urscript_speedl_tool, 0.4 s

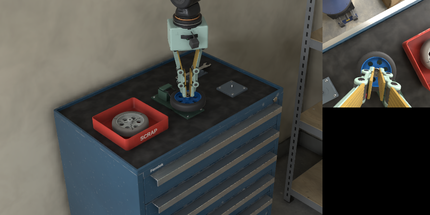R 58 914 1543, 0 100 0, -99 0 -10, 12. Camera 1001, -2 54 84, 100 3 0

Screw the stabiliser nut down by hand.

speedl(in_tool([0.000, -0.001, 0.001, 0.00, 0.00, 0.35]), a=5)
rq_move(254)
